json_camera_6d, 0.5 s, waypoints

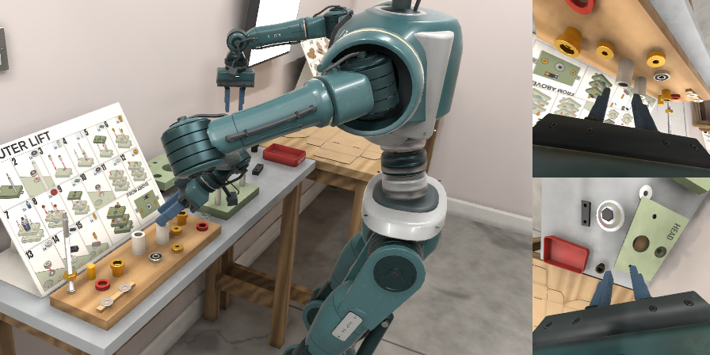R -100 -215 1732, -7 90 43, -99 0 -16, 30. L -228 82 1238, -76 61 24, 6 43 -90, 38. Base. Camera 687, 7 -90 -43
{"right": {"position": [-0.100, -0.215, 1.732], "rotation": [0.148, 0.435, -0.888, -0.987, 0.001, -0.163], "gripper": 0.030}, "left": {"position": [-0.228, 0.082, 1.238], "rotation": [0.650, 0.669, 0.360, 0.060, 0.428, -0.902], "gripper": 0.038}, "base": [0.000, 0.000, 0.000]}

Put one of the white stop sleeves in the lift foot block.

{"right": {"position": [-0.100, -0.215, 1.732], "rotation": [0.148, 0.435, -0.888, -0.987, 0.001, -0.163], "gripper": 0.030}, "left": {"position": [-0.230, 0.108, 1.252], "rotation": [0.642, 0.673, 0.367, 0.059, 0.434, -0.899], "gripper": 0.038}, "base": [0.000, 0.000, 0.000]}
